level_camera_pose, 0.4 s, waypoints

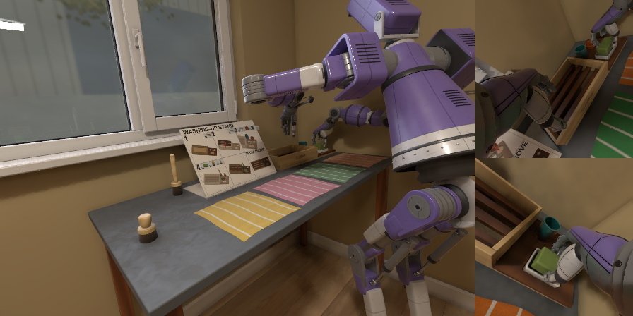R 493 264 1418, 0 100 0, -61 0 79, 39, tips 15 18 124, 23 72 125, 6 72 125, -10 43 56. L 262 146 1185, 0 100 0, 15 0 -99, 68, tips 15 -5 124, 24 -88 125, 6 -88 125, -10 -41 66. Base. Camera 329, -2 21 98, 100 8 0
R623566604500600500439500579039t500500500i500500500m500500500r500500500 L566537546500600500515500401068t500500500i500500500m500500500r500500500 B500500500

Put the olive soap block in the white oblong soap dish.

R623568604500600500439500579025t501514498i499493499m500494498 L566537546500600500516500401067r500500499
